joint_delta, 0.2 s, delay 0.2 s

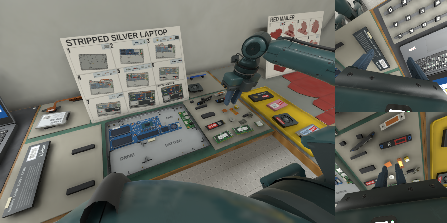R joints 85 80 -81 110 91 -93 35, 392 -396 59, 0 1 -100, -9 -100 -1, 21. L joints 108 80 -97 117 -82 98 0, 369 368 110, 0 0 -100, 60 80 0, 92. Torso joints 259. Base. Head -20 46. Camera 105 -27 406, 66 -24 -72, -34 -94 0

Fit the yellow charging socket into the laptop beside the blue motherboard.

R485537506449492508206500 B500500500
